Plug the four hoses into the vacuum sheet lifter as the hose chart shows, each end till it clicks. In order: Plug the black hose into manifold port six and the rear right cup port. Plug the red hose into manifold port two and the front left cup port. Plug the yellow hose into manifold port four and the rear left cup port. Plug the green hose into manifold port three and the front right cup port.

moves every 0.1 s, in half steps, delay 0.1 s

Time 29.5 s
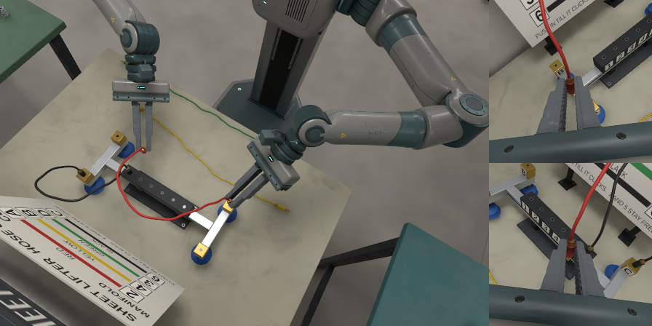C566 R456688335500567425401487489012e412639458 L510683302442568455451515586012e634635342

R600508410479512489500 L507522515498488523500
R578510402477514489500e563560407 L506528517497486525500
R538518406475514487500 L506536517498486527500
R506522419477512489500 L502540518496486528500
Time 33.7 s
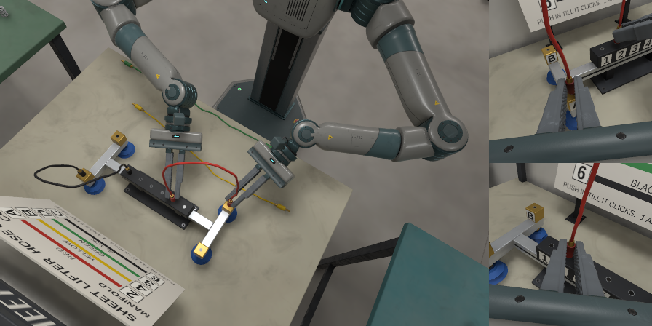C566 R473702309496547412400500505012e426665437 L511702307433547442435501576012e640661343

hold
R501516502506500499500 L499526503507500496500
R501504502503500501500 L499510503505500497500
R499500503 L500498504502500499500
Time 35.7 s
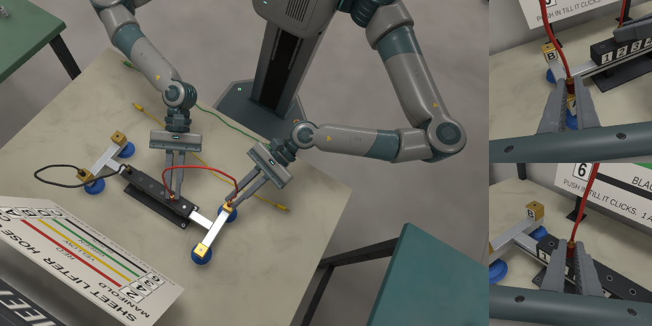C566 R473702309496548412400500505012e426664438 L511704307434548443435501576012e640661343

hold
R501490516 L509490511
R502480534 L524480523e519486505
R505466561501500502500 L542466538502502499500e537474510
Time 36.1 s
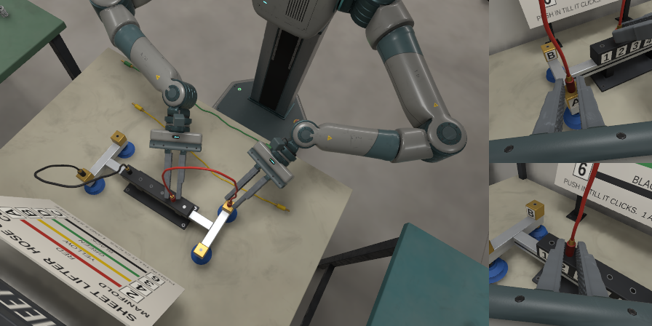C566 R473702310496548412400500505018e426664438 L512703308434548443435501576018e641661343

R508458582503498501510 L555456551501502497510e546466514
R518458602510494505500 L557456554502508487500
R528466614521488511500e470432535 L550462554501514476500
R537472621531484516500e477410528 L540468550502520466500e514454503
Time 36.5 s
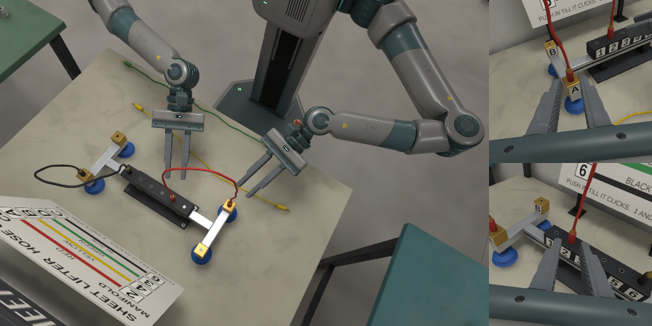C566 R476695326497552415400497502028e419657445 L521696317434552446438504578028e650653346

R542480625538480519500e487432513 L536472546504522457500e502422503
R534488627546476521500e491396520 L535482544504526450500e486414500
R519496629552474524500e495388522 L536488539506530445500
R492502620556472526500e497382525 L536498536507534439500
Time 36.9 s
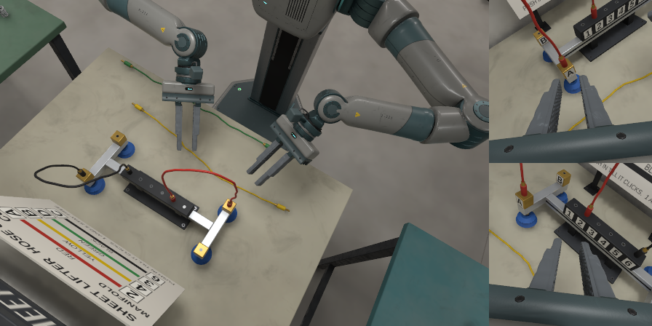C566 R481693346499570428402486488028e417641449 L527693324443570456452516586028e650640346

R474512610559470527500 L538506531508536436500
R454518597559470527500 L538514524507536435500
R441522588559470527500 L538520519507536435500
R434524583560470529500 L537522515507536435500
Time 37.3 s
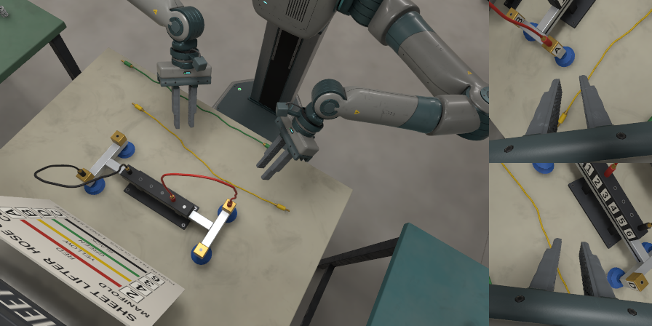C566 R476695361497587450407478469028e417630452 L533695327461586467476525594028e645632345

R432524580562468528500 L538524512506536433500
R432526577562468528500 L537526507506534433500
R431528575559470527500e523480472 L534530502506534433500e396470487
R433536570559470527500 L529536494505534436500e388478489
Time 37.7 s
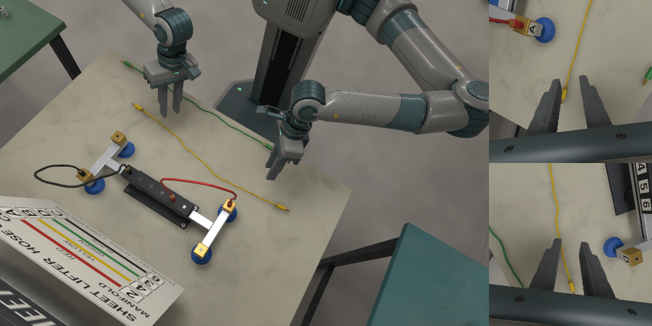C566 R465699374488597480419479445028e418624452 L539699329491597476505525597028e632625343

R432542565558470530500 L524542485505536436500
R434554557558470530500 L514554473505536436500
R437566546558470530500 L505564459505534436500
R445566536552474527500 L499566456505530443500
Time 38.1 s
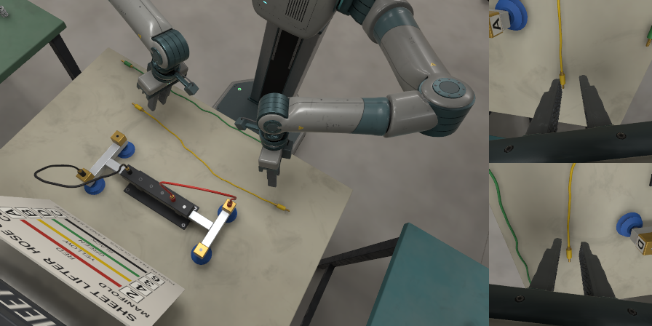C566 R453707384473596509433488427028e422624446 L543707326522595479533513594028e614623341

R456558527543478520500 L496556460502526454500
R471538518528484515500 L498538473500518469500
L499518487499510484500
R497506507 L501506497499504494500
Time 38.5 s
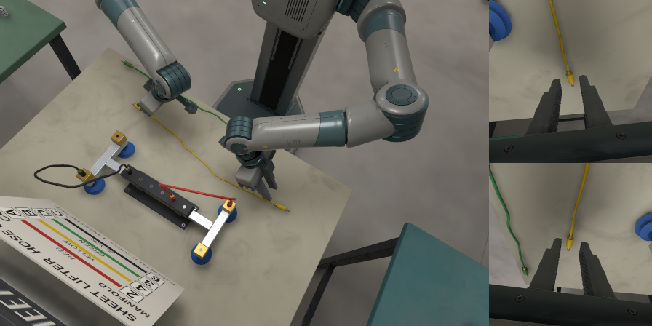C566 R446717388459587527444500417028e428630437 L542717319543587476548500588028e593629341

hold
R499500503
R498498501500500500500
hold
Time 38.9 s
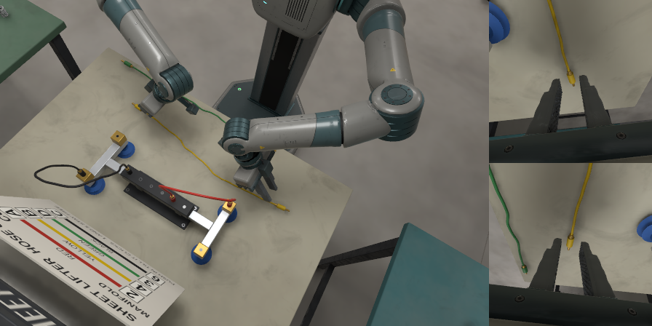C566 R446717388458587527444500417028e428630436 L542717319544587476548500588028e593629341

R501498502
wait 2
R503500501 L503498501
R504500500
hold
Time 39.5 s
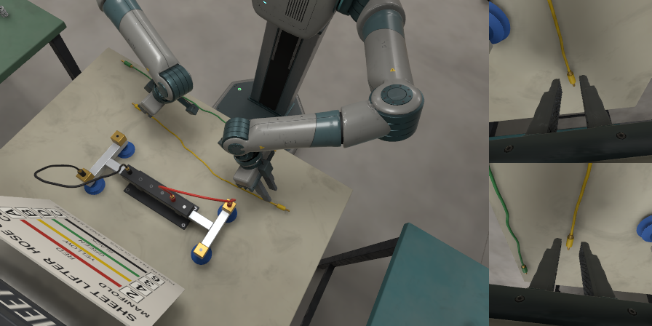C566 R446717388459587528444500417028e429630436 L542717319544587476548500588028e593629341

hold
hold
R489508509 L510510496
R480522517e489510509 L523522491
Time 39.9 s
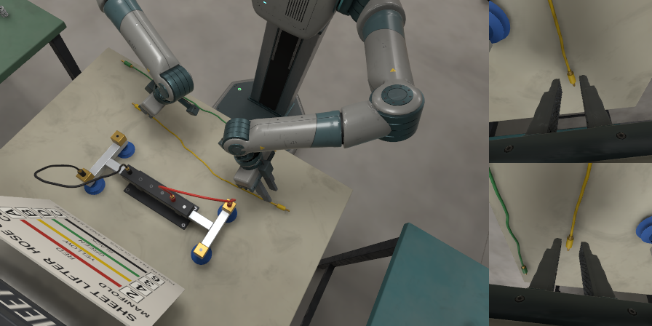C566 R446717388459587528444500417028e429630436 L542717319544587476548500588028e593629341

R463538528 L538540481
R456550532 L545550477
R458554531500502500500 L545554477
R465550527 L536552482e517528494
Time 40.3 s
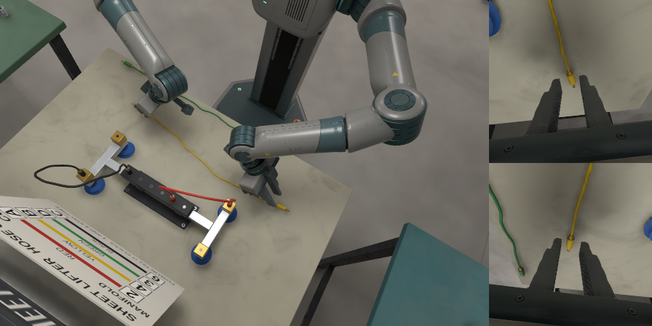C566 R441723391459587528444500417028e426632439 L547722316544587476548500588028e597632340

R477540516 L523540488
R488530512 L513530494
R494516506 L506516499
hold
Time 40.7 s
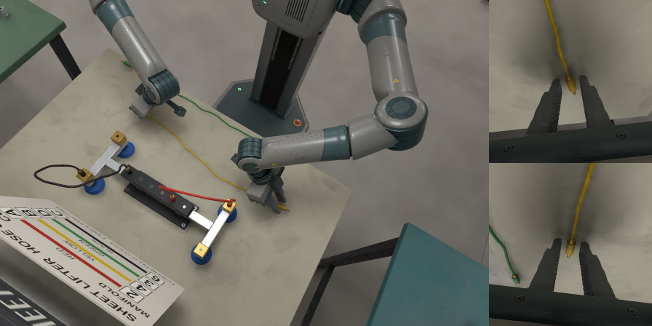C566 R436730394459587528443500418028e423637442 L552730313544587476548500588028e600636339

hold
R501502502500500500471 L503500501500500500472
hold
hold
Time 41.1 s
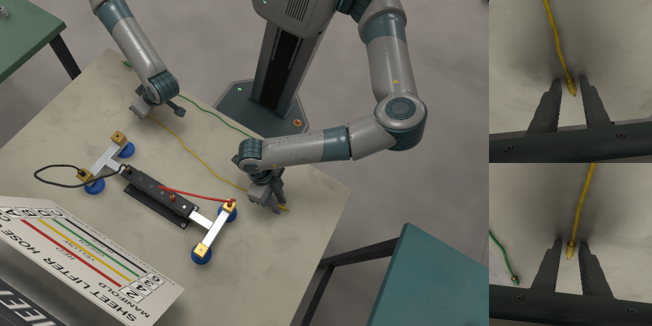C566 R436731395459587528443500418013e423637442 L552731313544587476548500588028e600636339

hold
hold
hold
R502476499 L498476504
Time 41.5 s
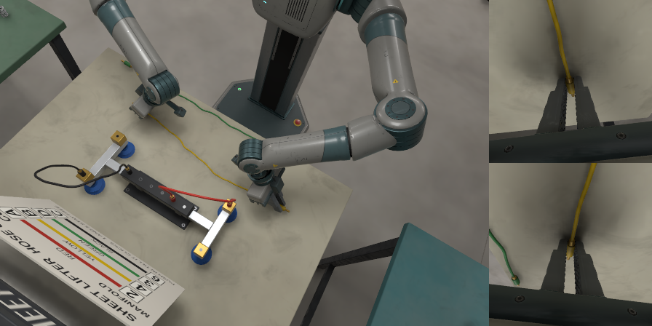C566 R436731395459587528443500418012e423638441 L552731313544587476548500588013e600637339

R509450495497500499500 L497448507
R523416488489506497500e502448511 L504410507501496509500
R539394483481514495500e502436515 L519388507504494518500
R552388475471520495500e503434517 L534378505506490529500
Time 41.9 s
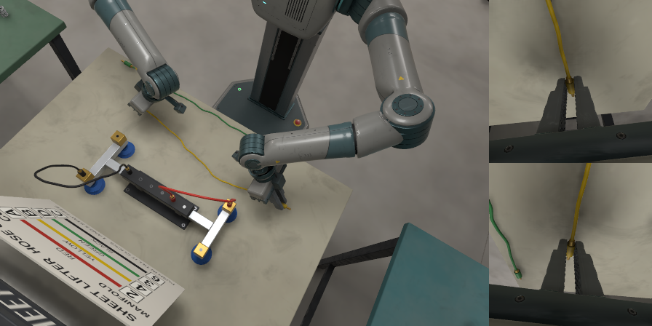C566 R438723393460588526442498419012e423634442 L552722313542588476547501588013e602633339

R559392470465524493500 L544382503507490534500
R559400466463526493500 L545388500508488535500
R557406467461528491500 L543394497508488535500e618468523
R556414465461528491500 L537402496508488535500e610478526
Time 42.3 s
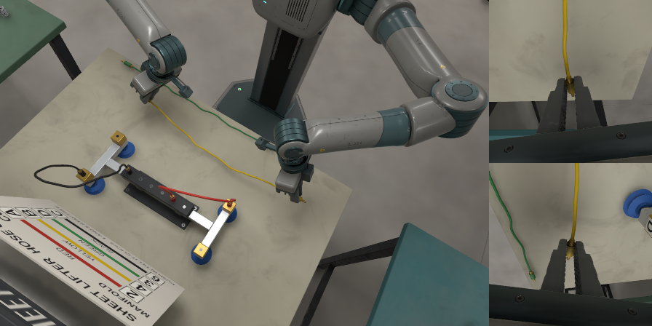C566 R449703387467594511430483431012e422621447 L560701313523596482540507591013e627622343

R557424467460526489500 L532412494508488535500e598486526
R556434465461526491500 L526424493508490535500e590500524
R555444464461526491500 L523436491508490535500e580506523
R555454464461528491500 L518446487506490536500e575514522
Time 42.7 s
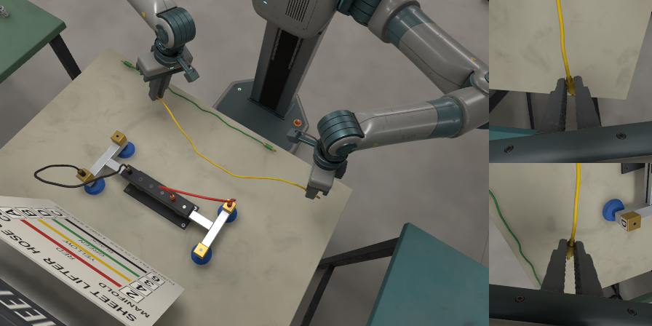C566 R458691381472596494419473448012e423615450 L565688312504599487533511594013e643621347

R555462464461526491500 L514454484506488536500e566518520
R553468465460526489500 L509462485508488535500e558520518
R552474466459526490500 L507468484508490535500
R551478464459526490500 L501474483508490535500
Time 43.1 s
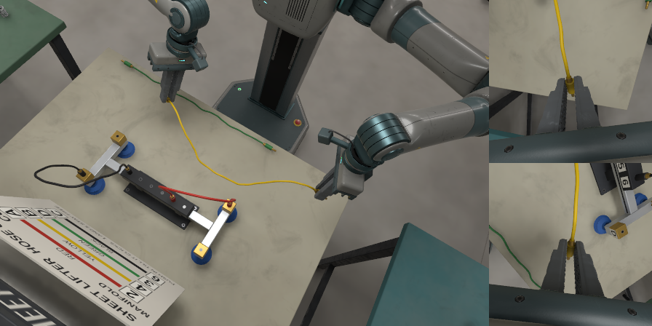C566 R467686374475594477411468468012e424612450 L567681309484598491524513596013e655624351

R549480461460526492500 L496476482506490536500
R543482459461526491500 L489480479506488536500
R538484458461526491500e513502480 L480480479506488536500
R529482456461526491500e512502481 L469482479506488536500
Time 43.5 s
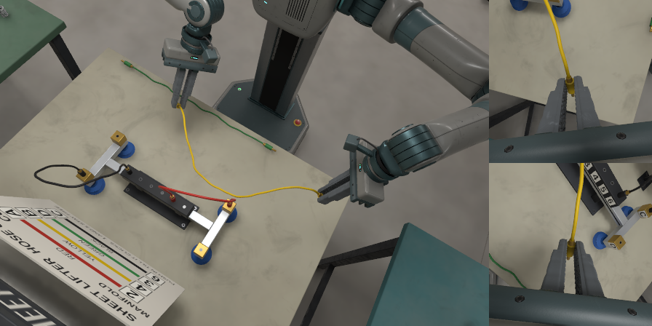C566 R474683368475589462406468487012e426612448 L566678306467594493516513598012e660627353

R520482452460526492500 L452480480506490536500
R508482448460526492500 L434484480507488538500
R495484442459526490500 L415486477506488541500
R482486433460526492500 L397490467506488541500e465522477
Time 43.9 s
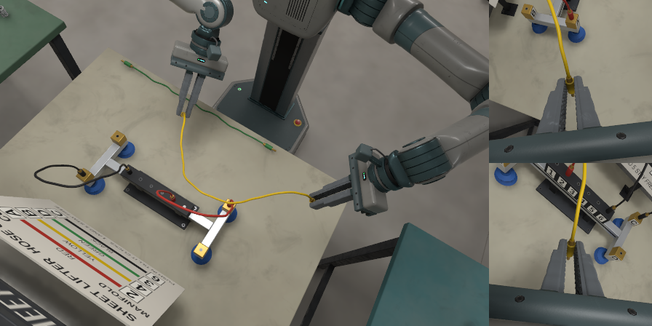C566 R477681360472580447404472509012e428612445 L558676302448585494507511599012e663631354

R472490428461526491500 L386492456506488541500e449520470
R465494425465522493500 L382496439506490536500
R460500424471520495500e502540477 L384502423505490530500
R458504425475516497500e502536480 L391506412503492524500
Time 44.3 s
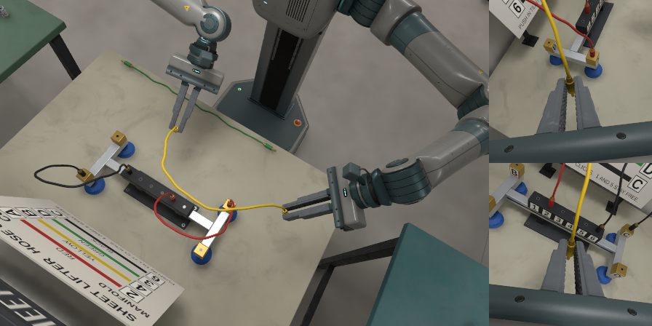C566 R472680345466568435406481529012e428620441 L537675291430571493498507600012e652636347

R456508426477514498500e505536478 L396508407501492521500
R458510427479512497500e505540478 L399510405502494518500
R456512429479512497500e505544478 L396514412502494518500
R457522430481512495500e508552474 L389526435502494518500
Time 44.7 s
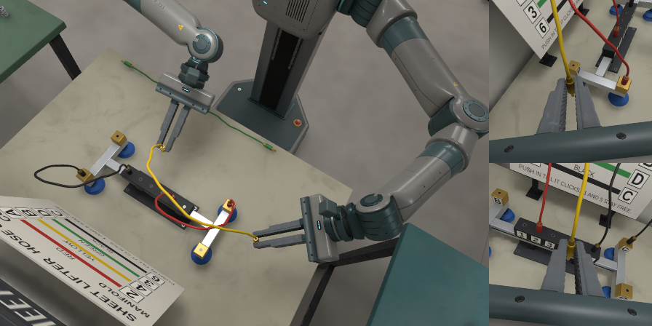C566 R466681334463562431408487538012e429624438 L522676277424564493495505600012e638639342

R457532435479512497500e509556473 L384540464502492518500
R465542444481512495500 L386554502501492516500
R473546456482510497500 L395560532501494513500
R483544468485510498500 L415562545501496513500
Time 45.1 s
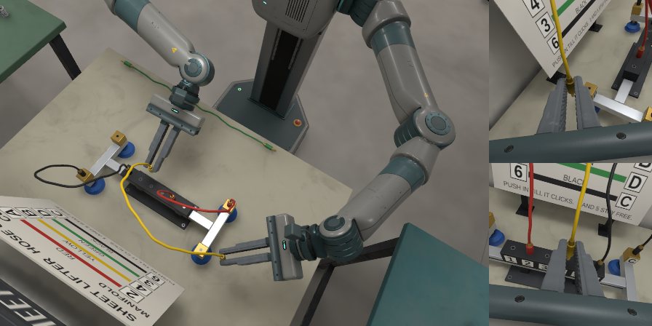C566 R459688322459554427411494546012e431634433 L502685271418556490490503599012e619648338

R488540481485508498500 L437558543501496513500
R494532490487508498500 L463548532501496513500e490546499
R498524497489506497500 L480534522502496511500e499536503
R500512500 L494518513501498509500e497524499
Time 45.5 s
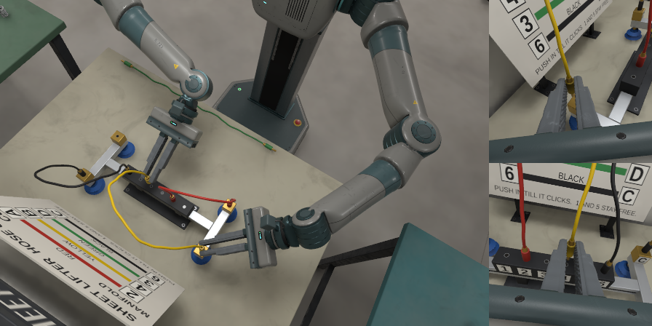C566 R457694319456550425413499550012e431640431 L494694276414551489488501599012e618654338

L498510508e496518500
R499500503
hold
hold
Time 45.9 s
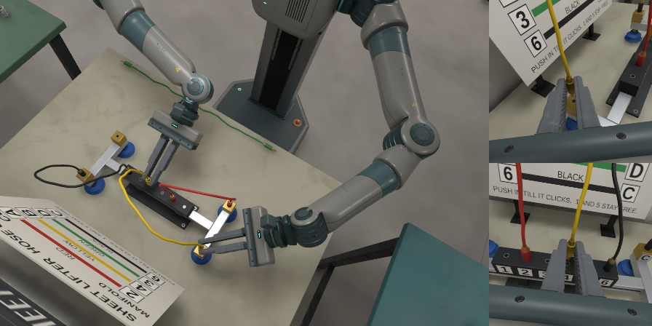C566 R458695318455548425414500551012e432643431 L493696277413548489487500599012e619657338

hold
hold
hold
hold
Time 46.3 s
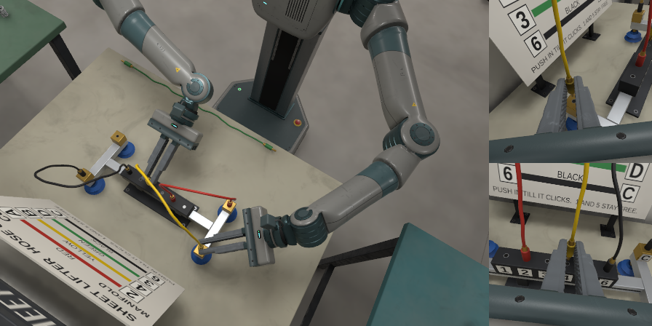C566 R457695318455548425414500551012e432643431 L493696277413548489487500599012e619657338

R498498504 L498496504
hold
hold
L500496504
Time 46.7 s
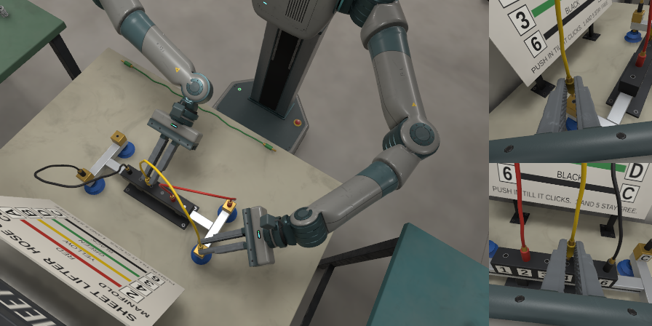C566 R457695318455548425414500551012e431643431 L493696277413548489487500599012e619657338

R500496504
hold
hold
hold
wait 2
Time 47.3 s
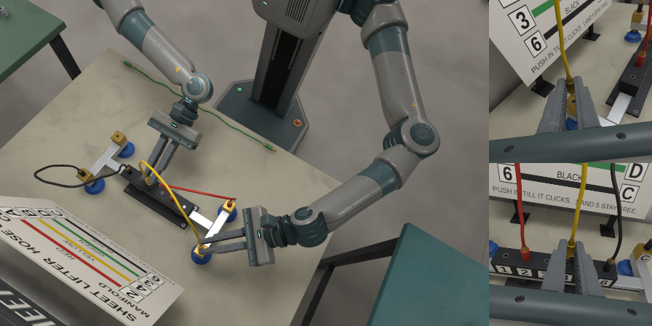C566 R457695319455548425414500551012e431643431 L493696277413548489487500599012e619657338

hold
hold
hold
R499502503 L499502503
R499506503 L499508503
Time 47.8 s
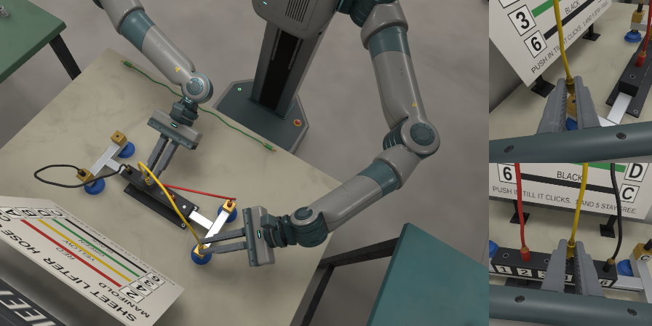C566 R457695319455548425414500551012e431643431 L493696277413548489487500599012e619657338

R500512504 L500514504
R500516504e504508495 L500518504
R500518504 L500520504
R500520504 L499522503
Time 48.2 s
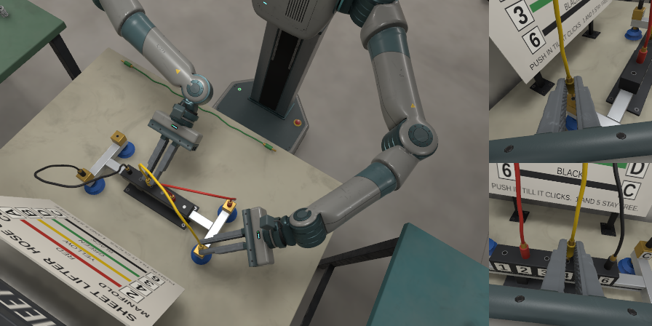C566 R457698319455548425414500551012e432644431 L493699277413548489487500599012e619659338

R499524503 L499522503
R499526503502500499500 L499524503501500497500
R499532503 L499530503
R499538503505500497500 L499538503501500494500
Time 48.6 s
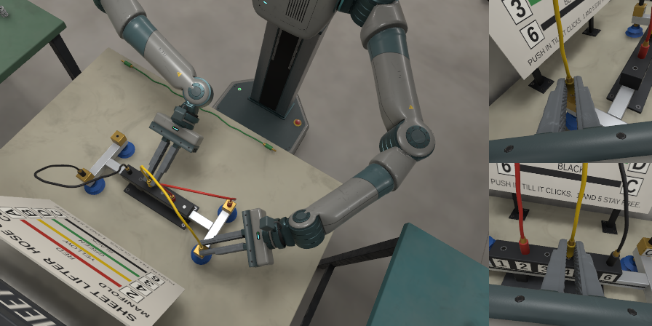C566 R458701319455548424414500551012e432647430 L493702277413548488487501599012e618661338

R499536503 L499538503500500493500
R499538503507500496500 L499538503
R499540503 L499538503
hold
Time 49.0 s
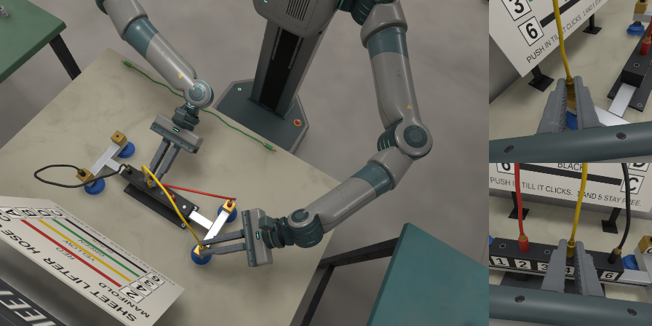C566 R458701319455546424414501551012e432648430 L493703277413548487487502599012e617662339

R499524503508500497500 L499516503502502496500
R499504503505500497500e500492500 L499504503502502499500
R499500503503500498500e500492500 L499500503
Re500494500
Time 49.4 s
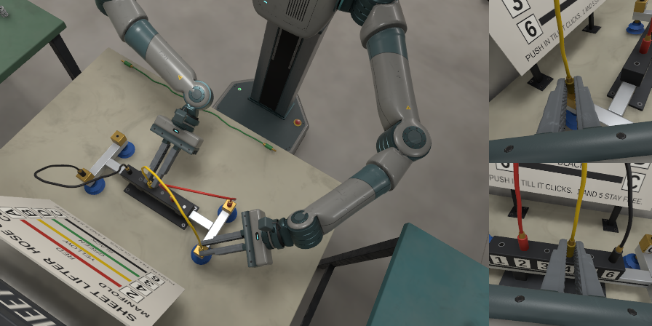C566 R457703319455547424414500551012e432649430 L493704277413548489487501599012e617663339

hold
hold
hold
R500500504
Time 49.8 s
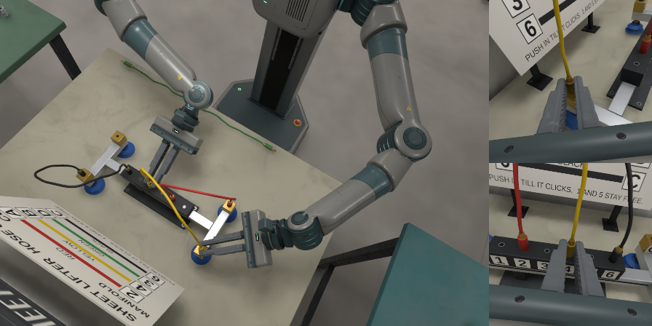C566 R457703319455548424414500551012e432648430 L493704277413548489488500599012e618662339

hold
hold
hold
hold
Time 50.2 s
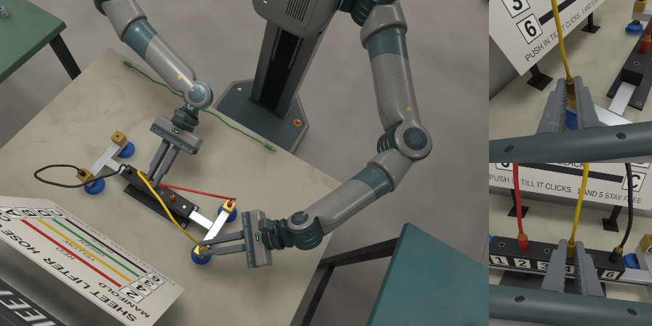C566 R457703319455548424414500551012e432648430 L493704277413548489488500599012e618662339

R500500504502500499510 L499500503500500500510
R500500504502500499507 L499500503500500500506
hold
R505490511 L509490506
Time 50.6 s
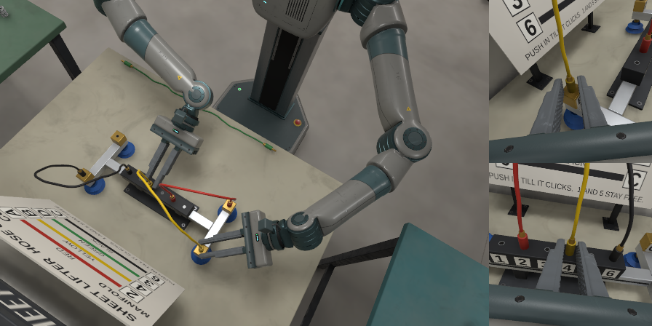C566 R458703319455548425414500551019e432648430 L493704277413548489488500599018e618662339

R512482528 L527480509
R525470548e492478510 L552468512
R537458567501500502500 L577458514499500498500e570470506
R545458580507496503500 L595454521499502494500
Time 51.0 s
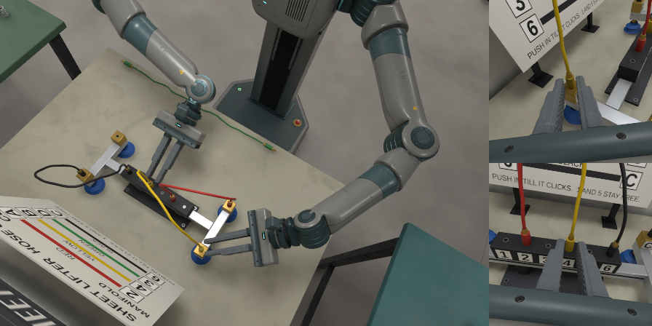C566 R460700323456548425414500551019e431646431 L498701278413548489488500599018e622661339

R547464588512492504500 L609454529497504488500
R543474593518488506500 L615462542497506483500
R540480595522484505500e482454528 L619468551495508477500
R531484596530480507500 L613474564495510473500
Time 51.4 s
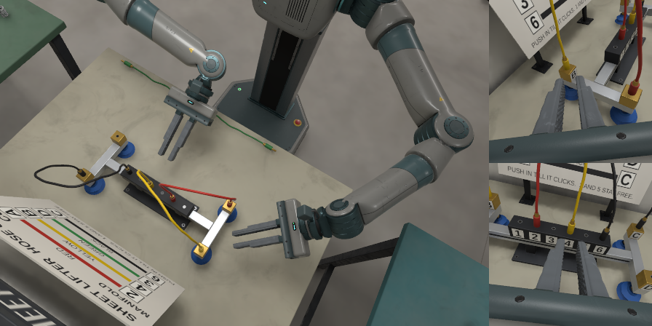C566 R468695337458552426412495546019e429640434 L516694283416554489489503599018e638653342

R520488601536476508500 L604480581493512466500e574438529
R507492602543472509500 L588488601492514460500
R492494601547468511500 L573494615492514456500
R480498601551464511500 L556500625491516451500
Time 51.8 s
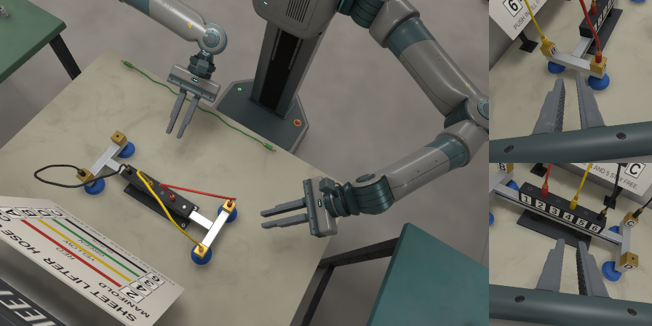C566 R471693356466567434406480528019e423628444 L535691299429570492498509600018e655641348

R471502605555462513509e466440575 L543506631491518447510
R457506609558460514500e466442582 L526510630490518445500
R446512614560460513500 L509514624489518444500
R433516616560458513500 L488518613488518442500
